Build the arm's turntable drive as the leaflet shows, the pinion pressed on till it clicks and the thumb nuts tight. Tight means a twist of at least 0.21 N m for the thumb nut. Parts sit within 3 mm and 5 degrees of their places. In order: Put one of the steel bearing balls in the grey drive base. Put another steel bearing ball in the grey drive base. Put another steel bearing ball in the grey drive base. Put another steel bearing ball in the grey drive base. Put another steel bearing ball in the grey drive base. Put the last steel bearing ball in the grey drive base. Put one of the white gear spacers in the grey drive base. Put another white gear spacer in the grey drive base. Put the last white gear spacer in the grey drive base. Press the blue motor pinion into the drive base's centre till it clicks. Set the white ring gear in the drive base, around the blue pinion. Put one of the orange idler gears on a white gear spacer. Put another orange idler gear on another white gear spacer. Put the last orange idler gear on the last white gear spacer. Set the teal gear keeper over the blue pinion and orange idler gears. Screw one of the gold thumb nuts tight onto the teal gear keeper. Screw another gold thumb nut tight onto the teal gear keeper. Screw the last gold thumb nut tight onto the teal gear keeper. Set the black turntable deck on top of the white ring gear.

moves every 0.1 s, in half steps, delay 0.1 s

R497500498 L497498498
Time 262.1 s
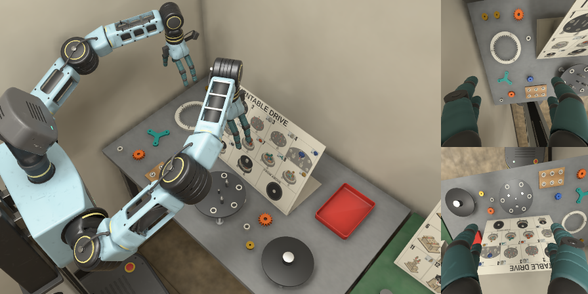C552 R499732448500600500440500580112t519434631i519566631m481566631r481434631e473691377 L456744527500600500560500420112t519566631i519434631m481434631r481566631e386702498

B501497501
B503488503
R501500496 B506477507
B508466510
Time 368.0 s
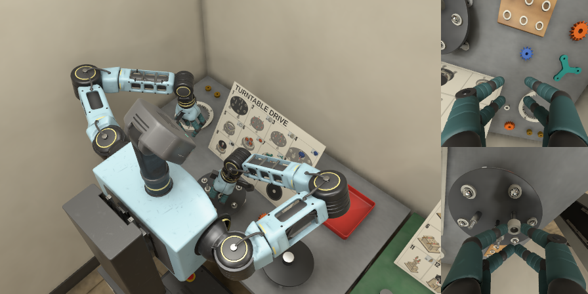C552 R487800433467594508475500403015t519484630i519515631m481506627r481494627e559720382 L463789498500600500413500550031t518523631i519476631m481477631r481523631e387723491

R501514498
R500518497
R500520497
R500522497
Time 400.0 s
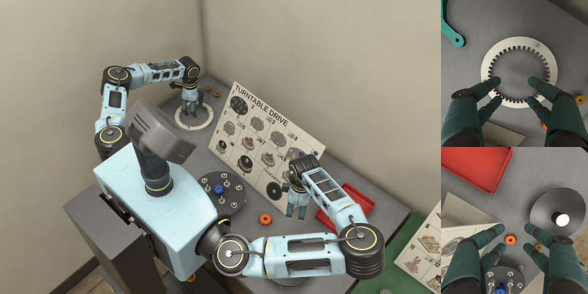C552 R550789412500600500474500403030t519477631i519523631m481523631r481477631e568711341 L461813545500600498534502594042t519529631i519471631m481471631r481529631e408731497

L499518504503500500500
hold
hold
hold
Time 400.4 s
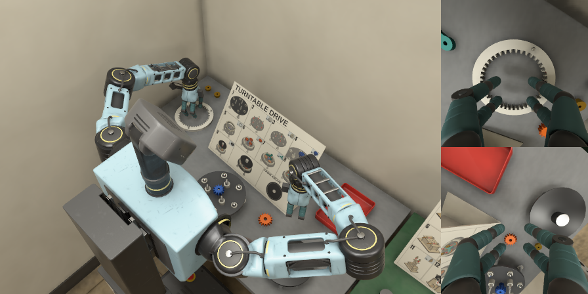C552 R550789412500600500474500403030t519477631i519523631m481523631r481477631e568711341 L461815546500600499534501594042t519529631i519471631m481471631r481529631e409732497

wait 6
L500496497
hold
hold
L500498497
hold
hold
L500502497t500512500i500489500m500488500r500512500
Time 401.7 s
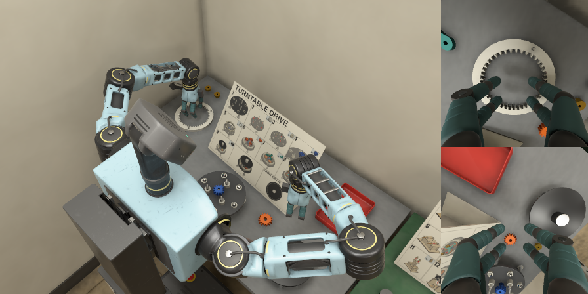C552 R550789412500600500474500403030t519477631i519523631m481523631r481477631e568711341 L461815546500600500534500594042t519529631i519471631m481471631r481529631e409732497

L500504497t500517500i500483500m500483500r500517500
L500506497
L500506497500498500500
L500508497r500504500
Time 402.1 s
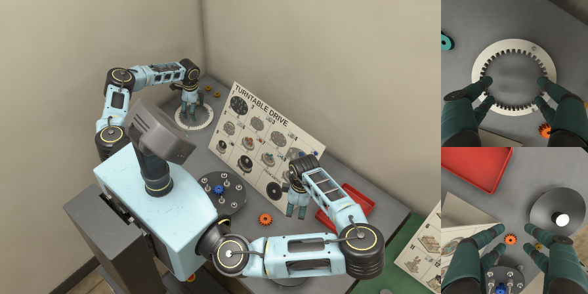C552 R550789412500600500474500403030t519477631i519523631m481523631r481477631e568711341 L461816546500600500534500594074t519545631i519455631m481456631r481544631e409733497

L500508497
L500508497
L500508497
L500508497
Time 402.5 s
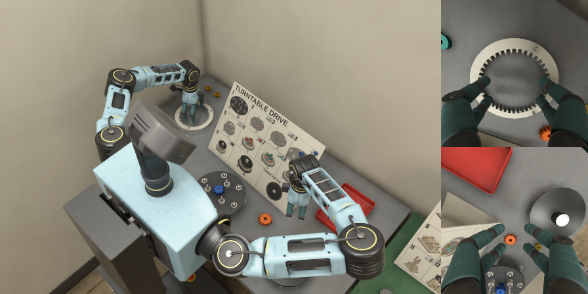C552 R550789412500600500474500403030t519477631i519523631m481523631r481477631e568711341 L461818546500600499533501594075t519546631i519454631m481455631r481546631e410733497

L500508497
L500512497
L500518497
L500520497
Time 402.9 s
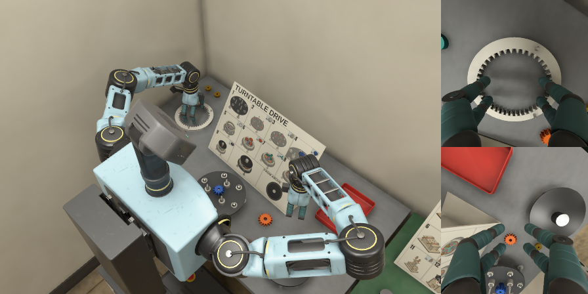C552 R550789412500600500474500403030t519477631i519523631m481523631r481477631e568711341 L461820546500600499533501594076t519546631i519454631m481455631r481546631e410734497

L500516497
hold
hold
L498500499
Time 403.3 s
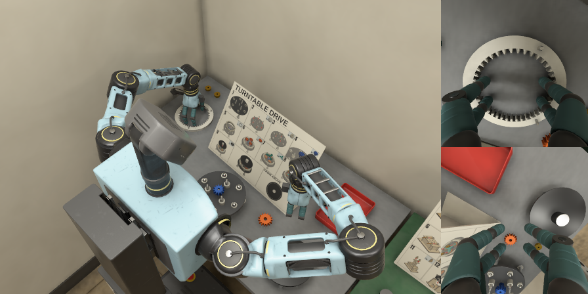C552 R550789412500600500474500403030t519477631i519523631m481523631r481477631e568711341 L461823546500600499533501594076t519546631i519454631m481455631r481546631e411736497

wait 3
Lt500510500i500491500m500491500r500509500
Lt500512499
Lt500510499i500493500r500507500
Lt500508499i500494500m500494500
Li500492499m500493499r500505499
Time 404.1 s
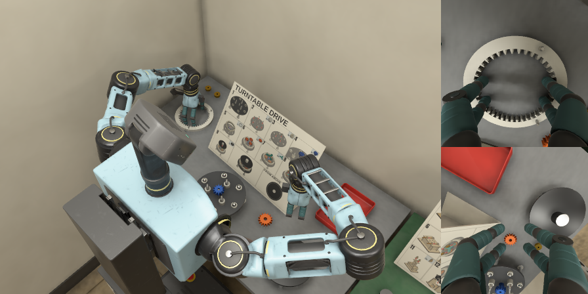C552 R550789412500600500474500403030t519477631i519523631m481523631r481477631e568711341 L461823546500600499533501594084t518551632i519451632m481451632r481551632e411736497

Lt500509498m500491498r500506499
L500498497i500490498m500490498
L500496497t500510498i500489498m500489498r500507499
L498492499i500488498m500488498r500508499
L498486499t500511497i500486497m500487497
L498478499t500512497i500485497m500485497r500509498
L500472497i500484496m500484496
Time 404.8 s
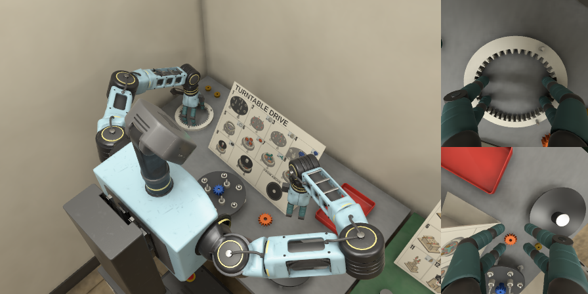C552 R550789412500600500474500403030t519477631i519523631m481523631r481477631e568711341 L461822546500600499533501594084t518551632i519451632m481451632r481551632e411735497

L500470497t500513496i500483496m500483496r500510497e497480500
L500472497t500514496i500482495m500482495r500511497e497484500
L500478497i500481495m500481495r500512497
Lt500515496i500480495m500480495r500513497
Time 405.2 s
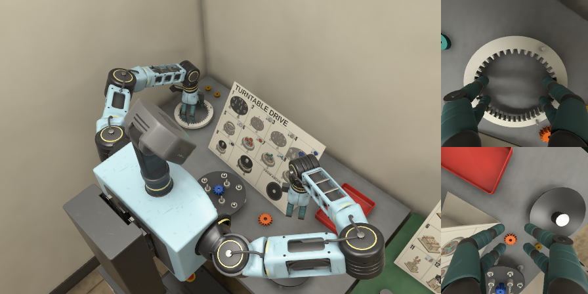C552 R550789412500600500474500403030t519477631i519523631m481523631r481477631e568710341 L461818546500600500533500594084t518551632i519451632m481451632r481551632e410733497

Lt500516495i500479494m500479494
Li500478494m500478494r500514497
Lt500517495i500477493m500477493r500515496
Lt500518495i500476493m500476493r500516496
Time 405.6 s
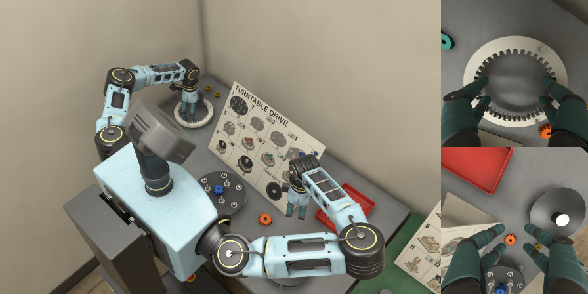C552 R550789412500600500474500403030t519477631i519523631m481523631r481477631e568710341 L461816546500600499533500594084t518551631i519451632m481451632r481551632e409732497

L500496497i500475492m500475492
L498486496t501519495i500474492m500474492r500517496
L499474492t501520494i500473491m500473491r500518495
L497456472500504500500i500472491m500472491
L495442451500508500500t500521494i500471490m500471490r500519495
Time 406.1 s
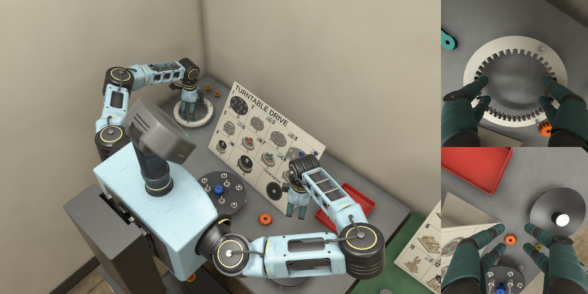C552 R550789412500600500474500403030t519477631i519523631m481523631r481477631e568710341 L461813545500600500533500594084t519551631i519451632m481451632r481551632e407731497

L492432423500512500500i500470489m500470489r500520494
L491430399500514500500t500522493i500469489m500469489r500521494
L492430384500514500500t501523493i500468488m500468488
L494432378500514500500t501524493m500467488r500522493
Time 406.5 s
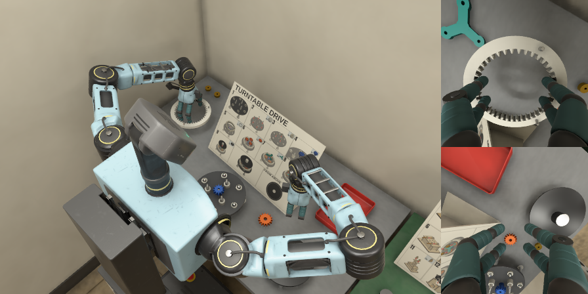C552 R550789412500600500474500403030t519477631i519523631m481523631r481477631e568710341 L460803533500600501539499592085t518551631i519451632m481451632r481551632e398727495

L501440376497516500500i500467488r500523493
L510450373497516500500t500525492i500466487m500466487r500524493
L523464370497516500500t500526491i500465486m500465486r500524492
Re500502503 L534476369497514500500i500464486m500464486r500525492e508488503
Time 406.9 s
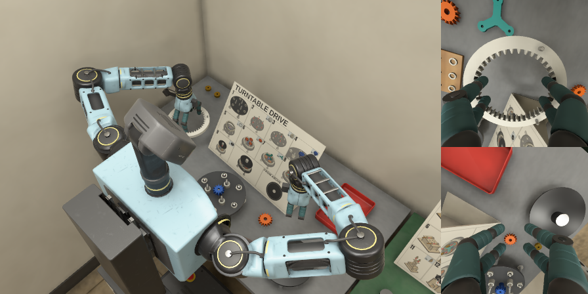C552 R550789412500600500474500403030t519477631i519523631m481523631r481477631e568710341 L460794512501600501547499588085t519551632i519450632m481450632r481551632e387726491

L544486369496514502500t500527491i500463485m500463485r500526491
L553494371497516500500t500528491m500462485
L556500371497516500500t500528490i500462484m500461484r500527491
L557504372497516500500t500529490i500461483m500461483r500528490
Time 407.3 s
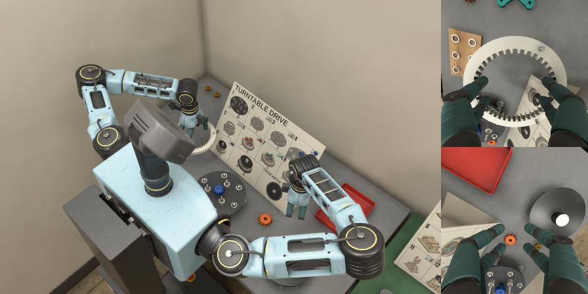C552 R550789412500600500474500403030t519477631i519523631m481523631r481477631e568711341 L467792490500600501555499584085t519551632i519450632m481450632r481551632e390724492

L557504372497516500500t500530489i500460482m500460482
L557504372497514500500m500459482r500529489e604488526
L557504372498514499500t500531488i500459481m500458481r500530489
L556504374498514499500t500532488i500458481r500531489
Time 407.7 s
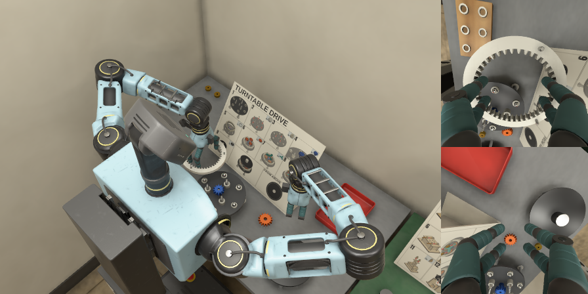C552 R550789412500600500474500403030t519477631i519523631m481523631r481477631e568711341 L477793466499600501562500578085t519551632i519450632m481450632r481551632e409722497

L554502380498516499500i500457480m500457480r500532488
L549502389498514499500t500533487
L541504405498512499500t500534486i500456479m500456479r500533487
L532508426498508499500r500534486
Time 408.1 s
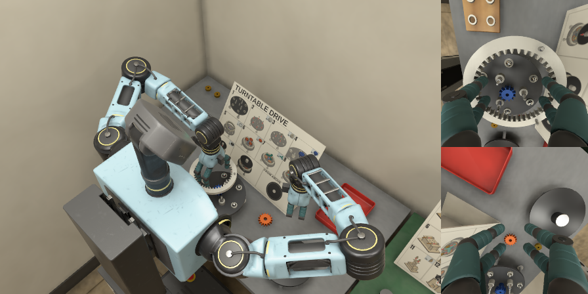C552 R550789412500600500474500403030t519477631i519523631m481523631r481477631e568711341 L484793450499600501568500574085t519551632i519450632m481450632r481551632e425722497

L520512452496506499500i500455478m500455478
L509516476r500535486
L500512490498502499500t500535486r500536485
hold
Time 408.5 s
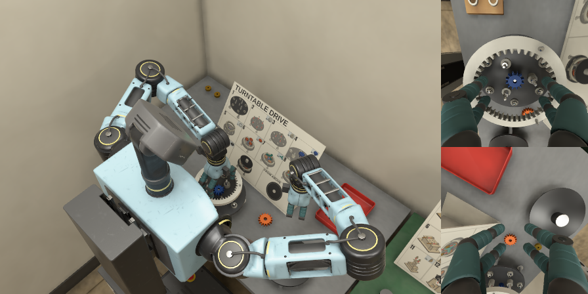C552 R550789411500600500474500403030t519477631i519523631m481523631r481477631e568711341 L488796442499600500570501571085t519551632i519450632m481450632r481551632e436724495

L498500499r500537484
Lr500538484
Lr500538483
Lr500539483
Lr500539482
Lr500540482
Lr500541481
hold
Lr500542480
hold
Lr500543479
Lr500544479
L497500500r500544478
hold
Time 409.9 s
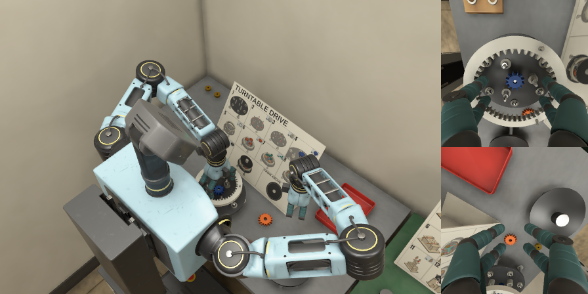C552 R550789412500600500474500403030t519477631i519523631m481523631r481477631e568711341 L488796442500600500570500571085t519551632i519451632m481451632r481551632e436724495

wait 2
L497504500
L497510500
L497518500e503500500
L498524499e506506499
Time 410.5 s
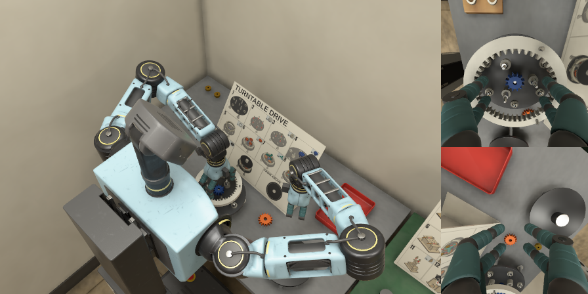C552 R550789412500600500474500403030t519477631i519523631m481523631r481477631e568711341 L488797442500600500570500571085t519552632i519451632m481451632r481551632e436725495

L498528499
L498528499
L498524499
L498520499
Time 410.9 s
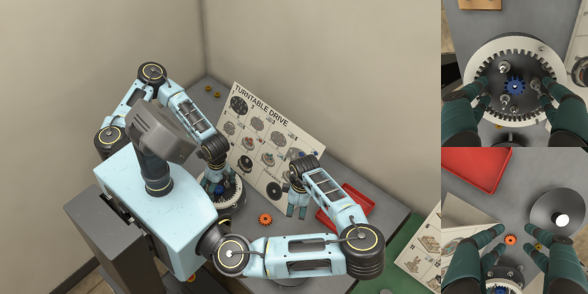C552 R550789412500600500474500403030t519477631i519523631m481523631r481477631e568711341 L488802442500600500570500571085t519552632i519451632m481451632r481551632e437727495

L498514499
L497512500
hold
hold
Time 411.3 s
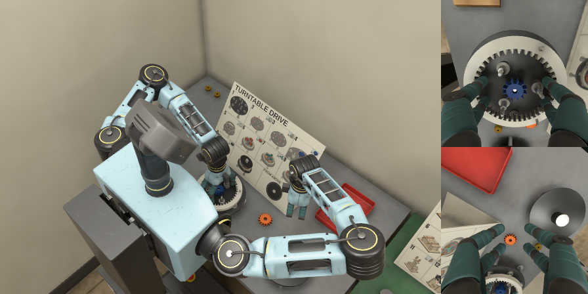C552 R550789412500600500474500403030t519477631i519523631m481523631r481477631e568711341 L488805442500600500570500571085t519552632i519451632m481451632r481551632e437728495

hold
L498500499
hold
R497500500t500493500i500506500m500507500r500493500 Lt500515495i500479493m500479493r500520492
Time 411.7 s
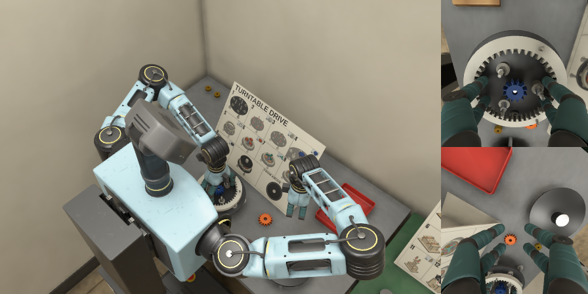C552 R550789412500600500474500403030t519477631i519523631m481523631r481477631e568711341 L488805442500600500570500571085t519552632i519451632m481451632r481551632e437728495

R490506503500500503500t500487500i500513500m500513500r500487500 Lt500503498i500496498m500496498r500504498
R481514505502502507500m500512500r500488500 Lt500498499i500500499m500500499r500498499
R462528513503504515500 L498496499t500496500i500501500m500501500r500496500
R444544520506506522500 L498494499t500496501i500507501m500507501r500493501
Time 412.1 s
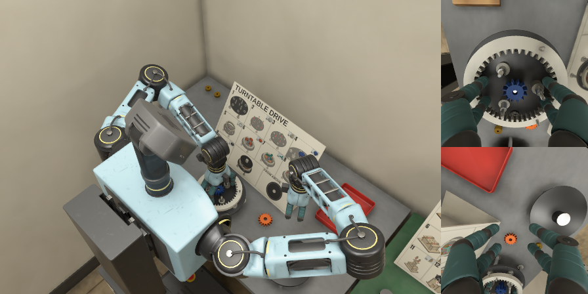C552 R548790412498600501474500404052t519466631i519534631m481533631r481466631e568712342 L488805442500600500570500571083t519551631i519451631m481451631r481551631e437728495

R425560528509506530500 L498486499t500492501i500513501m500513501r500487501
R414570532510508536500e505540539 L497474500t500490500i500516500m500516500r500484500
R411572532512508537500 L495454506t500500499i500496500m500496500r500502500
R415568530511510534500 L490438515
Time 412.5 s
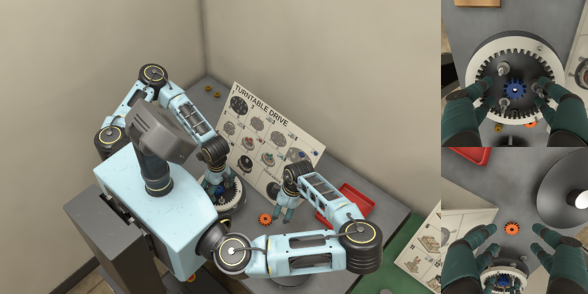C552 R536800418481598505470499405055t519465631i519536631m481536631r481464631e569718349 L488802442500600500570500571062t519541631i519464632m481464632r481538631e436726495

R427560524512508530500 L479440537t500505500
R445552518510506523500 L467454561i500495499m500495499
R466540511506504515500 L455470587e396480510
R483530505 L447480606
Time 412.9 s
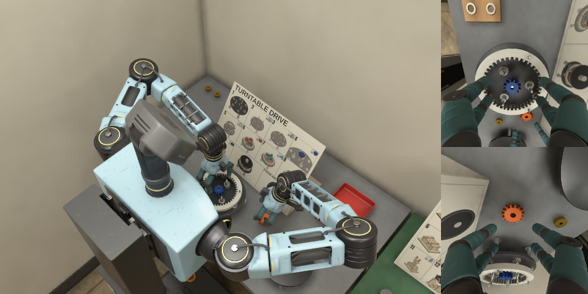C552 R525810422467594511466500406055t519465631i519536631m481536631r481464631e570724352 L485794448500600500570500571077t519547631i519454632m481454632r481546631e429723497

L443486615
R497508498 L440490618
L439490620
L440490618
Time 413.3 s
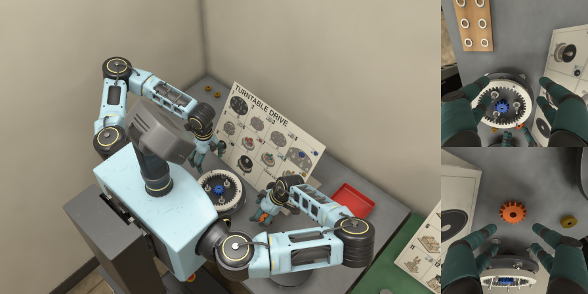C552 R523813423464592513466500406055t519465631i519536631m481536631r481464631e569726354 L477791467500600499570500571078t519547631i519453631m481453631r481546631e408722497

L444490614
L449492605
L455492589
L462494572
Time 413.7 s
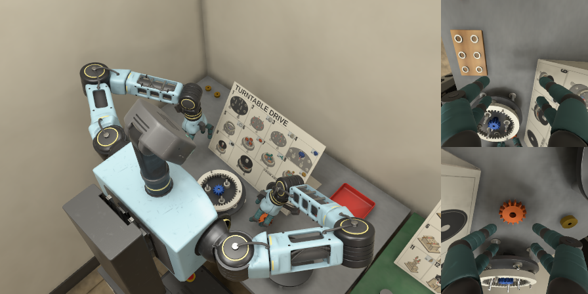C552 R523814423464592513465500406055t519465631i519536631m481536631r481464631e569727354 L468789486501600499570500571078t519547631i519453631m481453631r481546631e392724493

L473496550
L482496532
L492498517
hold
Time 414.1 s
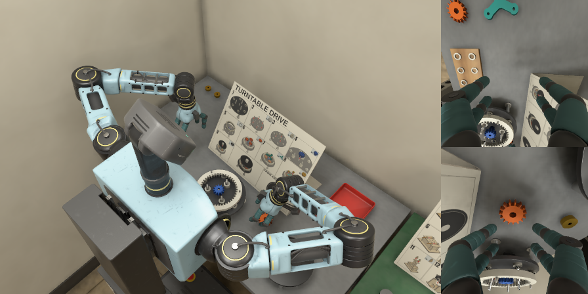C552 R523814423464592513465500406055t519465631i519536631m481536631r481464631e569727354 L463789497500600499570500571078t519547631i519453631m481453631r481546631e387724491

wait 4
L500498497
hold
hold
R501506498502500501500
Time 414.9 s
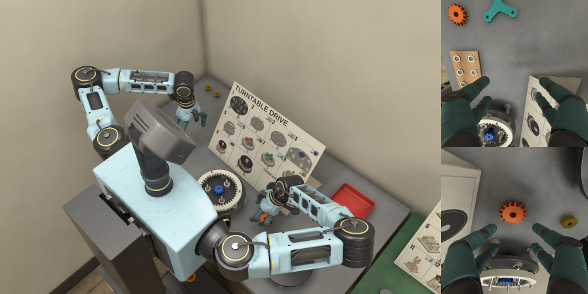C552 R523814423464592513466500406055t519465631i519536631m481536631r481464631e569727354 L463789498500600500570500571078t519547631i519453631m481453631r481546631e387724491

R503514500
R504526501
R503534500
R501532498
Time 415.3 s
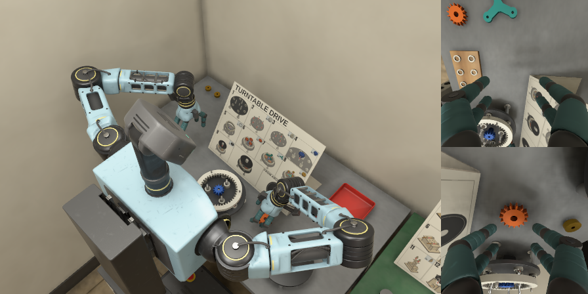C552 R523817423463592513466500406055t519465631i519536631m481536631r481464631e569729354 L463788498500600500570500571078t519547631i519453631m481453631r481546631e387724491

R501524498
R500514497
R500506497
hold
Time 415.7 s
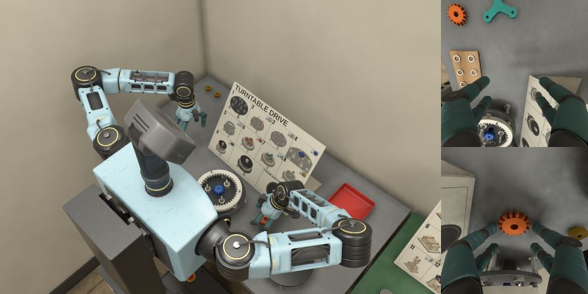C552 R524821423463592513466500406055t519465631i519536631m481536631r481464631e569730355 L463789498500600500570500571078t519547631i519453631m481453631r481546631e387724491

hold
Rt500506500i500494500m500494500r500506500
Rt500512500i500488500m500488500r500512500
Ri500488500
Rt500502500i500495499m500495499r500505499
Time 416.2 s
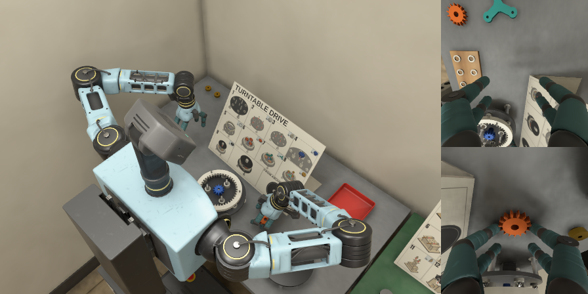C552 R524821423463592514466500406043t519471631i519531631m481529631r481471631e569730355 L463789498500600500570500571078t519547631i519453631m481453631r481546631e387724491

Rt500505499i500489498m500493498r500507498
Rt500509497i500483495m500488496r500512496
Rt500510497
R498498499t500513497i500481495m500489497r500511497
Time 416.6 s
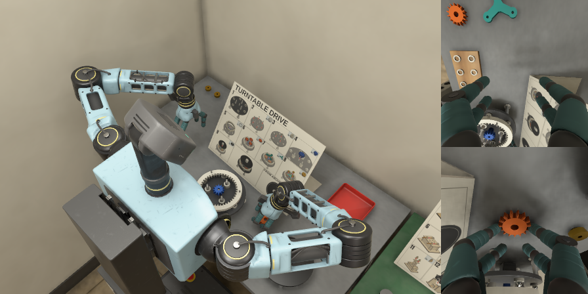C552 R524821423463592514466500406041t519472631i519529631m481518629r481482629e569730355 L463789498500600500570500571078t519547631i519453631m481453631r481546631e387724491

R498496499
R498490499m500497499r500503499
R500484497m500499500r500501500
R500476497
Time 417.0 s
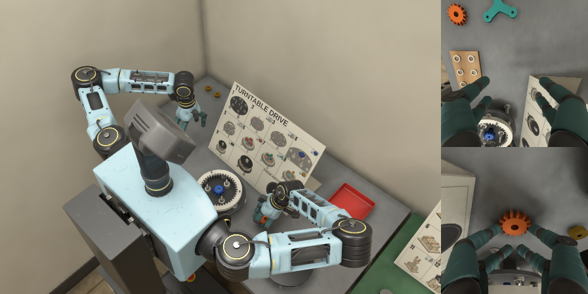C552 R524819423463592514465500406040t519472630i519529631m481511627r481489627e569730355 L463789498500600500570500571078t519547631i519453631m481453631r481546631e387724491

R500470497
R498472499
R500476500
hold
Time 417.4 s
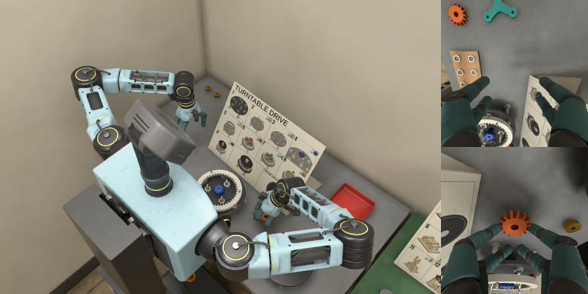C552 R524815423464592514465500406040t519472630i519529631m481511627r481489627e569728354 L463789498500600500570500571078t519547631i519453631m481453631r481546631e387724491

hold
R500498497
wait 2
R493488499500506500500
R489476501500514500500
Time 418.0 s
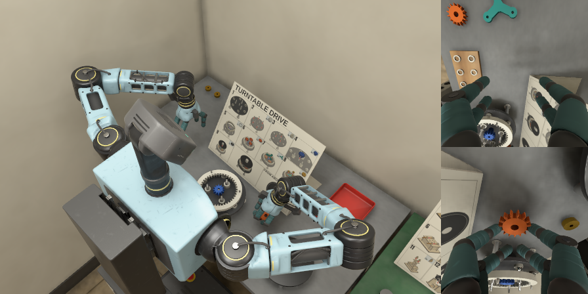C552 R524814423463592514466500406040t519472630i519529631m481511627r481489627e570727353 L463789498500600500570500571078t519547631i519453631m481453631r481546631e387724491

R475452506500530500500e500470497
R461430510500546500500e498456499
R441414517500560500500
R423410524500570500500
